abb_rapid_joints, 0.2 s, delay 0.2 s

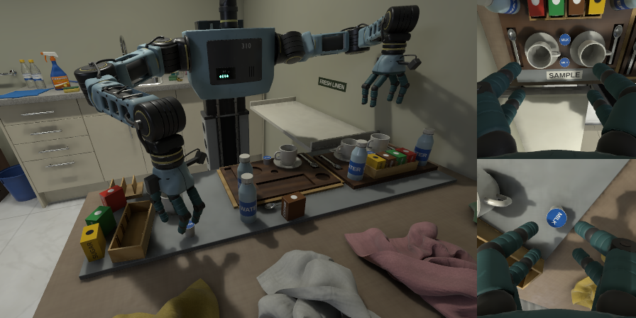R joints 77 44 -83 76 81 -86 -3, 556 -273 78, 0 0 -100, 83 56 0, 40, tips 19 -28 131, 19 28 132, -19 28 131, -19 -28 131. L joints 121 87 -109 115 -84 100 -65, 390 397 223, 0 0 -100, -5 -100 0, 79, tips 19 48 131, 19 -47 132, -19 -48 131, -19 48 131. Torso joints 684. Base. Camera 984 -259 420, -86 25 -45, 30 95 -4
T_ROB_R: MoveAbsJ [76.9,44.4,-82.8,76.1,81.4,-85.8,-2.8], vmax, fine, tool0;
T_ROB_R: g_MoveTo 39.8;
T_ROB_R: Set_thumb [18.5,-27.8,131.4];
T_ROB_R: Set_index [18.6,28.2,131.6];
T_ROB_R: Set_middle [-18.6,28.2,131.4];
T_ROB_R: Set_ring [-18.6,-27.9,131.4];
T_ROB_L: MoveAbsJ [121.4,87.4,-109.0,114.5,-83.9,100.5,-65.3], vmax, fine, tool0;
T_ROB_L: g_MoveTo 79.3;
T_ROB_L: Set_thumb [18.6,48.2,131.2];
T_ROB_L: Set_index [18.6,-47.4,131.6];
T_ROB_L: Set_middle [-18.6,-48.1,131.3];
T_ROB_L: Set_ring [-18.6,47.7,131.2];
Set_torso [684.0];
Set_base [0.0,0.0,0.0];

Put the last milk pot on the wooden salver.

T_ROB_R: MoveAbsJ [76.0,44.3,-83.0,76.0,80.8,-84.6,-2.9], vmax, fine, tool0;
T_ROB_R: g_MoveTo 39.9;
T_ROB_R: Set_index [18.6,28.6,131.6];
T_ROB_R: Set_middle [-18.6,28.1,131.6];
T_ROB_R: Set_ring [-18.6,-28.2,131.5];
T_ROB_L: g_MoveTo 79.4;
T_ROB_L: Set_thumb [18.6,48.2,131.8];
T_ROB_L: Set_index [18.6,-46.9,131.4];
T_ROB_L: Set_middle [-18.6,-48.4,131.3];
T_ROB_L: Set_ring [-18.6,48.4,131.2];
